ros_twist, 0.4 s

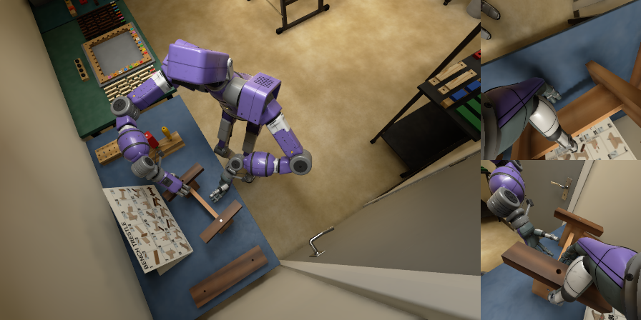R 470 6 987, -26 -2 -97, 23 97 -8, 62, tips 15 8 124, 21 85 125, 4 86 126, -13 86 121. L 451 148 898, 96 -27 -1, 1 0 100, 90, tips 15 6 124, 21 -100 126, 4 -100 125, -13 -100 122. Base. Camera 587 465 2111, -29 -23 -93, -49 87 -6

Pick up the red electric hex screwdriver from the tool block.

right_twist: {linear: {x: 0.000, y: 0.000, z: 0.000}, angular: {x: 0.00, y: 0.00, z: 0.00}}
right_gripper: {position: 0.062}
right_thumb: {thumb_x: 0.000, thumb_y: 0.000, thumb_z: 0.000}
right_index: {index_x: 0.000, index_y: 0.000, index_z: 0.000}
right_middle: {middle_x: 0.000, middle_y: 0.000, middle_z: 0.000}
right_ring: {ring_x: 0.000, ring_y: 0.000, ring_z: 0.000}
left_twist: {linear: {x: -0.003, y: -0.003, z: -0.015}, angular: {x: 0.00, y: -0.02, z: 0.01}}
left_gripper: {position: 0.090}
left_thumb: {thumb_x: 0.000, thumb_y: 0.000, thumb_z: 0.000}
left_index: {index_x: 0.000, index_y: 0.000, index_z: 0.000}
left_middle: {middle_x: 0.000, middle_y: 0.000, middle_z: 0.000}
left_ring: {ring_x: 0.000, ring_y: 0.000, ring_z: 0.000}
cmd_vel: {linear: {x: 0.000, y: 0.000}, angular: {z: 0.000}}
